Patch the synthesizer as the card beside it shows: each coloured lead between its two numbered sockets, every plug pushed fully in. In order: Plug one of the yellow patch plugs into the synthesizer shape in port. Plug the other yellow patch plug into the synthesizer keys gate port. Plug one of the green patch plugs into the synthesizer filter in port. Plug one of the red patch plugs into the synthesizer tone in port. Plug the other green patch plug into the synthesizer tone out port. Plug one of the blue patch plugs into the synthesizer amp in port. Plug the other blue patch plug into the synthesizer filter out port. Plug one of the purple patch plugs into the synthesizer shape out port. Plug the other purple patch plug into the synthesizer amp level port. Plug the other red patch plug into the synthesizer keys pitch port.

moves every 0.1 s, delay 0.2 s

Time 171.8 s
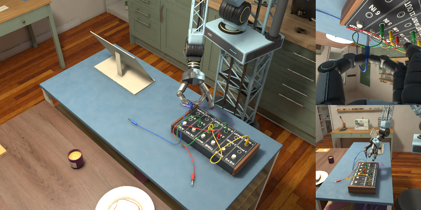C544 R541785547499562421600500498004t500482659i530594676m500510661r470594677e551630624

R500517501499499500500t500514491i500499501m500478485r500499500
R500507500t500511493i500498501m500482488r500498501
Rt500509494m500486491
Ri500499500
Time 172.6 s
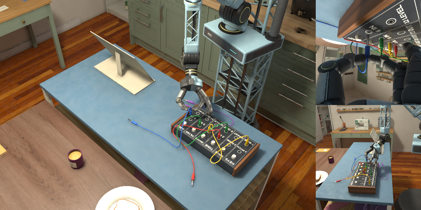C544 R540793547501560420600500501004t500482659i530595676m500510661r470595676e544638618

Ri500515491r500515491
Ri500514490r500514490
Ri500512491r500513490
Ri500510492r500510492
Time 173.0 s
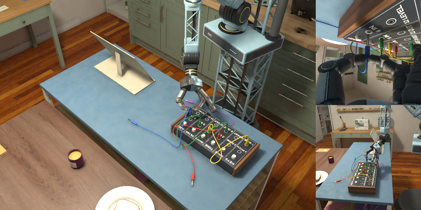C544 R540793547501560420600500501004t500482659i530615665m500510661r470615665e544637618

Rr500507494
hold
hold
R500501498
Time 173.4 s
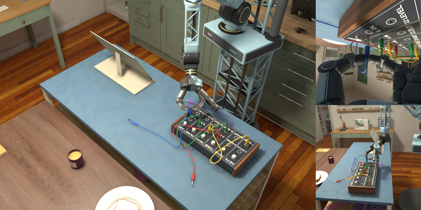C544 R540793547501560420600500501004t500482659i530624657m500510661r470626656e544637618

R500502497500500499500
R500503497
R500503499
R500503500
R500503500
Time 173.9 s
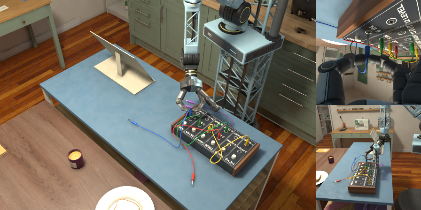C544 R541794546501560420600499501004t500482659i530624657m500510661r470626656e543639617

R500503500
R500503501
R500503503
R500502505
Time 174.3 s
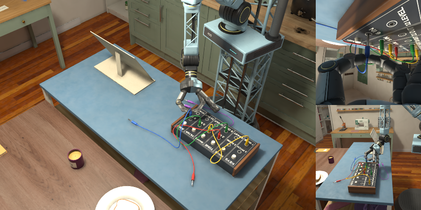C544 R541795546501560420600499501004t500482659i530624657m500510661r470626656e542640616

R500502505
R500502505
R500503503
R500505502
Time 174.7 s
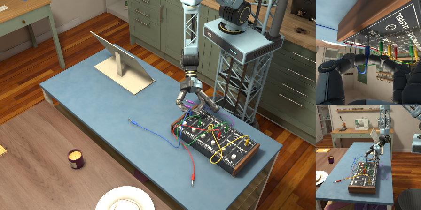C544 R541796548501560420600499501004t500482659i530624657m500510662r470626656e541641616

R500506500
R500506500
R500507500
R500508500
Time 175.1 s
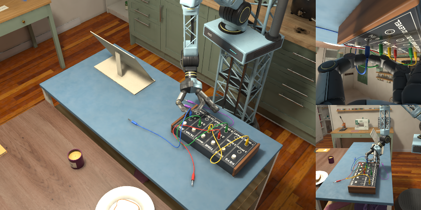C544 R541798548501559420600499501005t500482659i530624657m500510661r470626656e540642615

hold
hold
hold
hold
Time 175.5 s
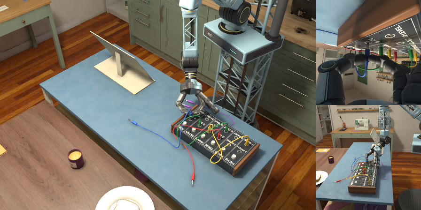C544 R541800548501560420600499501005t500482659i530624657m500510661r470626656e539644613

Rt500507496i500502499m500489494
Rt500502499i500501500m500496498
R499500500t500499500i500499501m500501500
hold
Rt500498500
Rt500497500m500504500
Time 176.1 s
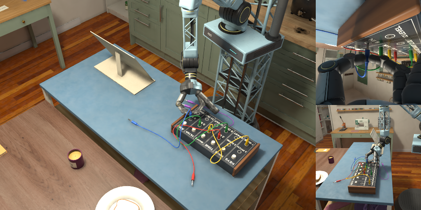C544 R540800548501560420600499501005t500482659i530623658m500510661r470626656e539644613

Rt500495499m500508499r500499501
Rt500494499m500509499
Rt500496499
Rt500499500i500505496
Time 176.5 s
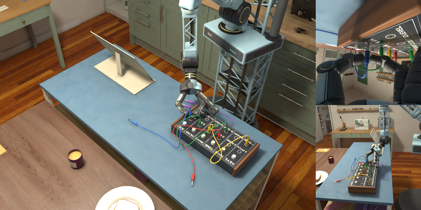C544 R540800548501560420600499501014t500478658i530621661m500516661r470626656e539644613

Rt500501500
hold
Ri500501499
hold
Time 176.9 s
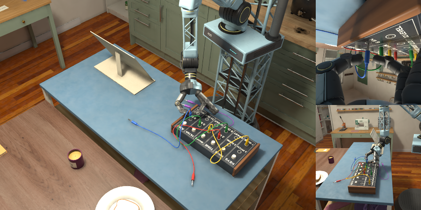C544 R540800548501560420600499501021t500476658i530624657m500521660r470625657e539644613

R499499500501500500500
R499494498504500500500
R499488494506500500500
R500487493508500500500
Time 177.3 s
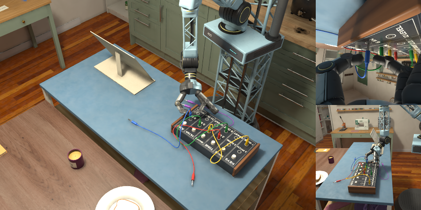C544 R540800548501561421600499501020t500477658i530625657m500521660r470625657e540642614

R500489494508500500500
R500493497506500500500
hold
hold
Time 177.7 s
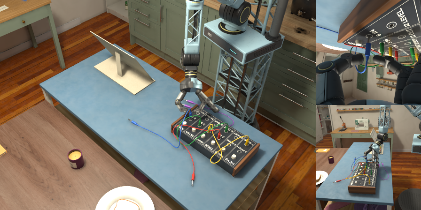C544 R540795546501569427600499500020t500477658i530625657m500521660r470625657e548635618

hold
R500499500t500503500m500496500
R500498499t500505500m500494500
hold
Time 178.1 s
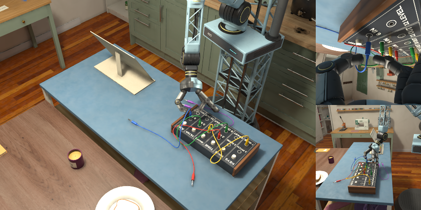C544 R540795546501569428600499500019t500477658i530625657m500520660r470625657e548634618

Rt500504500m500494500
Rt500503500m500494500
R500500501t500504500m500494500
R501500502t500504500m500494500
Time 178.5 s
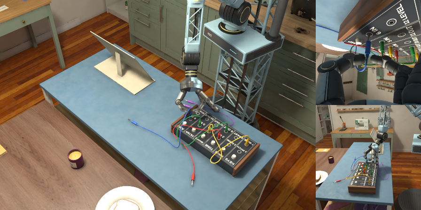C544 R540795545501569428600499500007t500482658i530625657m500512661r470625657e548634619

R501501502t500504500m500494500
R501504501t500500499m500498498
R500507500t500507496i500497503m500488493r500497502
R500509500t500513492i500493506m500479486r500494505
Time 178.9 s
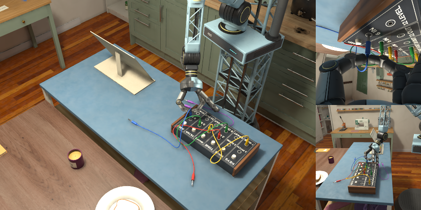C544 R540795546501569428600499500001t500484659i530625657m500509661r470625657e548634618

R500509500t500517490i500493506m500473481r500493506
R500507499i500492506r500492506
R500504500i500492506r500492506
Ri500492506r500492506
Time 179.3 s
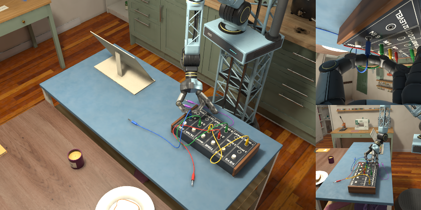C544 R540797546501569428600499500001t500485658i530616664m500509661r470616664e547636616

Ri500492505r500492505
R500504500i500492505m500473481r500492505
R500507499i500494504r500492505
R500510499i500493504r500492505
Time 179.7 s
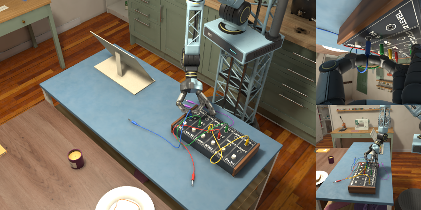C544 R540797546501569428600499500001t500485658i530607670m500509661r470607670e547636616

R500512499
R500514499i500498501
R500516499i500498501
R499513499
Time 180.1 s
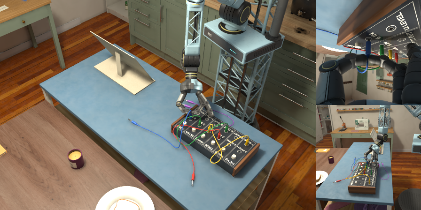C544 R540799546501569428600499500001t500486657i530601674m500509661r470600675e546638615

R499510499
R500510499
hold
hold
R500505499t500512493i500501499m500477485r500502498
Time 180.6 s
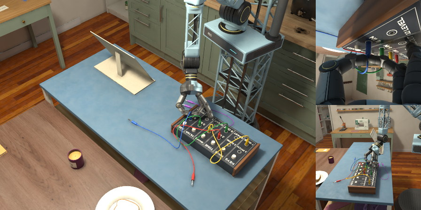C544 R540800545500569427600500500000t500486656i530599675m500509660r470599675e546639613

R500501499t500501498i500511493m500494494r500512493
R499499499t500487501i500520487m500514499r500516490
R499496500t500482502i500522485m500521500r500516489
R499494502t500481503i500515488m500523501r500512490
R501494507t500489502m500512501r500511491
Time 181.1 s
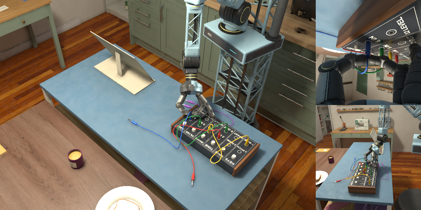C544 R540800545501569428600499500011t500480656i530614666m500515658r470612667e546638615

R501491513t500496501
R500486518t500499500m500499500
R499484521t500500499m500499500
R500485520
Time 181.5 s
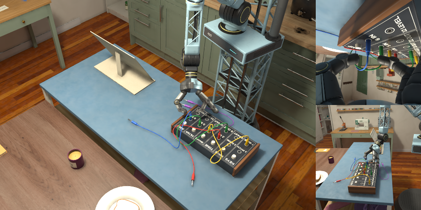C544 R540796550501569428600499500041t500467658i530624657m500531660r470625657e547634619

R500485515
R502484512501500500500
R503480512505500503500
R503477513510500506500
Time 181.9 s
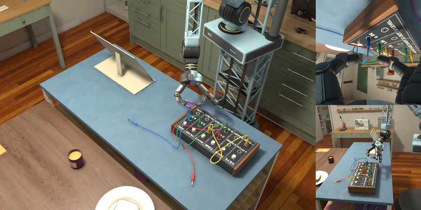C544 R540789557501569428600499500040t500467658i530625657m500531660r470625657e550628627

R499477511514500509500
R493481509516501509500
R485488504517501509500
R479494499518501509500
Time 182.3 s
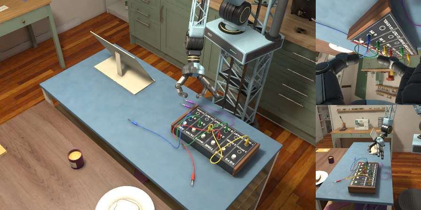C544 R540781561494578438600509501040t500467658i530625657m500531660r470625657e566617636

R476500495518501508500
R475503493518501507500
R475505493519501507500
R474506492519500506500
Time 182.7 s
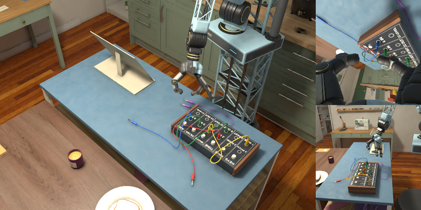C544 R530780561482590461598521504040t500467658i530625657m500531660r470625657e570616636

R475507490519499504500e482515480
R473508491519498503500e478518478
R474509491519496502500
R476509490518495500500
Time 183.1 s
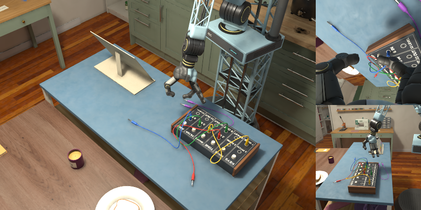C544 R521782559476596483596526510040t500467658i530625657m500531660r470625657e563622628

R477509490517494499500
R477509492517493498500
R479508492517492498500
R480508492517492498500
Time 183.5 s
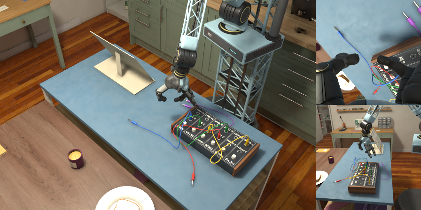C544 R510786555477597508594520526040t500467658i530625657m500531660r470625657e552631619

R481508492516491498500
R482509493515491498500
R483509494515490498500
R483508494516490498500
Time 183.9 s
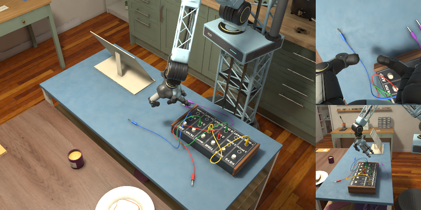C544 R502790552478593528591509541040t500467658i530625657m500531660r470625657e544643610

R483508493515489499500
R482509493514489500500
R476513492513490500500
R468517490510492500500
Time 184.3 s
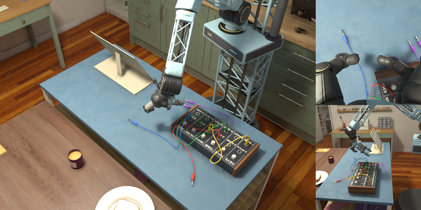C544 R496792550475587542584498554040t500467658i530625657m500531660r470625657e540655600

R460523489506496501500
R458526490
R466529494
R477528498
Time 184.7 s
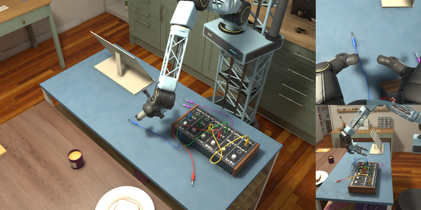C544 R480801545472581551579490560040t500467658i530625657m500531660r470625657e534672592

R488522500
R494514501
R498507501
R500502500499499500500
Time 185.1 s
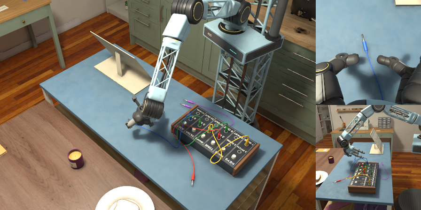C544 R473810545471581551579491560040t500467658i530625657m500530660r470625657e531680590

hold
R500499500
hold
hold
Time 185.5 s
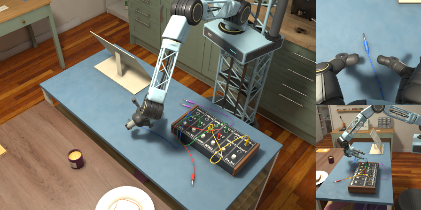C544 R473811545471582550579491561040t500467658i530625657m500531660r470625657e530680590

R496505507t500504500m500497500
R492511514500499500500t500505500m500495500
R489517519500498500500t500505500
R489519518500498500500t500504500m500495500
R493519512m500495500
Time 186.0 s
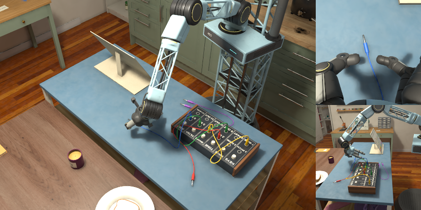C544 R471814548470582550578491562034t500470658i530625657m500527660r470625657e529681591

R497517505500499500500t500503500m500495500
R500513501t500503500m500495500
R500509500t500504500m500495500
Rt500504500m500495500
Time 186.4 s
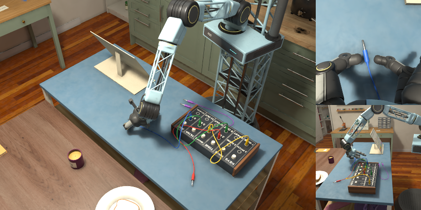C544 R468822552469581549577491563024t500474658i530625657m500521660r470625657e527684591

R500502500t500504500m500495500
Rt500504500m500495500
Rt500504500m500495500
Rt500504500m500495500
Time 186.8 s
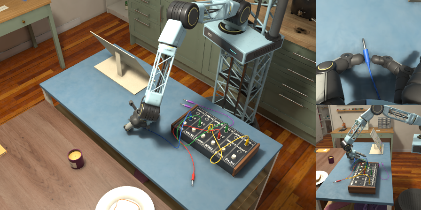C544 R468823552469581549577491563015t500478658i530625657m500516660r470625657e527685591

Rt500504500m500495500
Rt500500499m500499500
Rt500505497i500497503m500492495r500496503
Rt500511493i500495505m500483488r500493506
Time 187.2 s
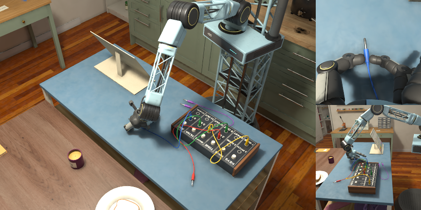C544 R468823552469582549577491563007t500481658i530625657m500511660r470625657e527685591

Rt500515491i500493506m500478484r500493506
Ri500492506m500478485r500492506
Rt500517491i500492506m500476485r500492506
R499499500t500517490i500492506r500492506
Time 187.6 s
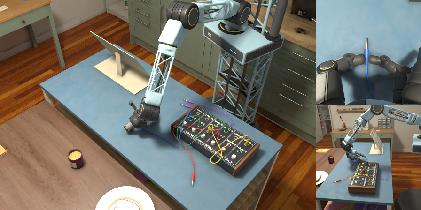C544 R468823552470582549577491563006t500481658i530619662m500510659r470622659e526685591

R499493500499500501500i500492505r500492506
R499485500498501501500i500492505m500476483r500492506
R500472501494503501500i500492505r500492505
R500463501491506500500t500514491i500492505m500480487r500492505
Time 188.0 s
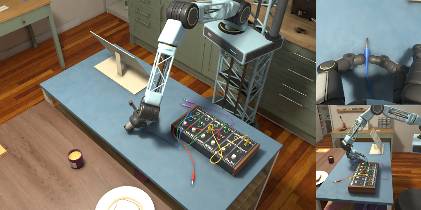C544 R468821552470582549577491563005t500481658i530608669m500510660r470615665e527683592

R500458502487508500500t500511494i500492504m500485491r500492505
R503460501485510499500t500512492i500494503m500483489r500492505
R512463501484510499500t500514491i500496502m500480487r500492505
R520466500484509500500t500515490i500496502m500478485r500491504
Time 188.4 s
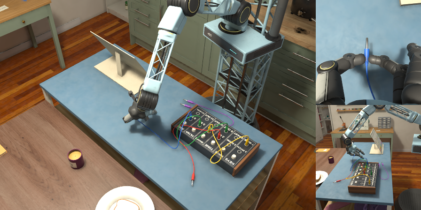C544 R469805552474589537583501555005t500481658i530598675m500510660r470604671e527666603

R528470500484508500500t500517489i500497501m500476483
R534473499484508500500r500495502
R537478499483507499500
R540480498483507499500
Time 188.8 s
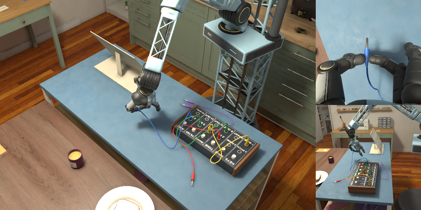C544 R477794552477595521589512545005t500481658i530594677m500510660r470595676e533648615

R542482499483506499500
R544484499484505499500
R546486499484503498500
R547487498483502497500
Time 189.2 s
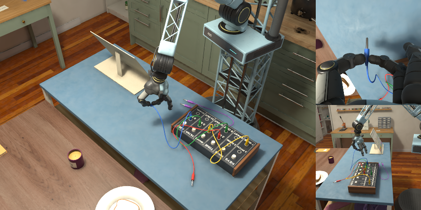C544 R494786551478598499592521532005t500481658i530594676m500510660r470594676e543633625

R547488498483501496500
R547489498484500496500
R547490498484499495500
R548491498484498493500
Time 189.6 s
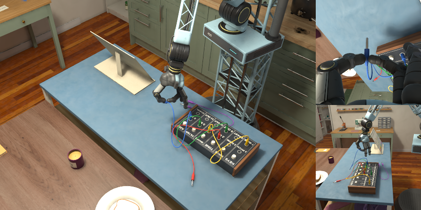C544 R514780550482596477594524524005t500481658i530594676m500510660r470594676e554623634

R547492498485497492500
R546493498485497491500
R546495497485496491500
R545497497485496490500
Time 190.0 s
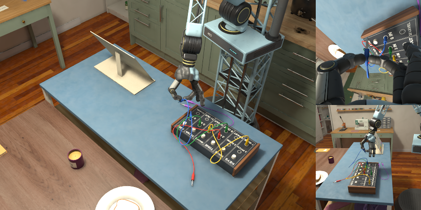C544 R533777549491590457596520521005t500481658i530594676m500510660r470594676e556619643

R544501497485496489500
R543506497486496488500
R536517498486495488500
R526528498486496488500e446539485
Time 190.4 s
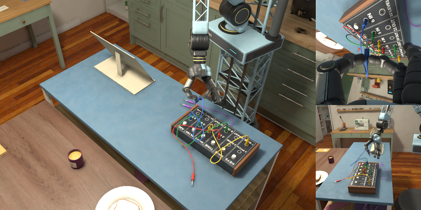C544 R552775548504579439597511522005t500481658i530594676m500510660r470594676e548621647

R513536499489497490500
R505535500493497494500
R501526501497498497500
R500517501t500516490m500478486
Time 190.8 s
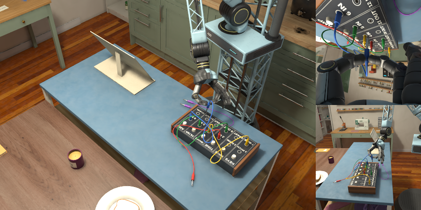C544 R562786547518567428597501525005t500481658i530594676m500510660r470594676e529637639

R500508500t500513492i500499500m500482489r500499501
R500503500500500500500t500510493i500497501m500486492r500497501
Rt500508495i500498501m500489494r500498501
Ri500501500r500500499
